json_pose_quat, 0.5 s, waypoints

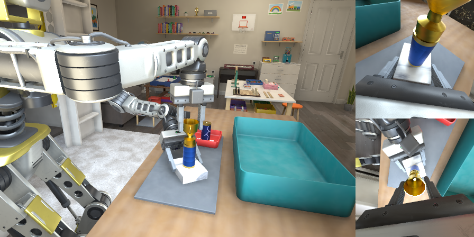R 515 -118 163, 0 0 -100, 98 21 0, 48. L 511 -105 29, 26 -79 -56, -95 -32 0, 80. Base. Camera 434 -677 384, 7 94 -33, 100 -7 2
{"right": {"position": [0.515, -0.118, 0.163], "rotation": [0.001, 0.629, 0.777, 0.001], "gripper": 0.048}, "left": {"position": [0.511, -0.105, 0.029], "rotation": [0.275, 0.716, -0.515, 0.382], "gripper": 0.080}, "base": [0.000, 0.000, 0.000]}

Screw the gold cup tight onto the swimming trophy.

{"right": {"rotation": [0.000, 0.943, 0.332, -0.001], "gripper": 0.038}, "left": {"rotation": [0.275, 0.717, -0.516, 0.380], "gripper": 0.069}}
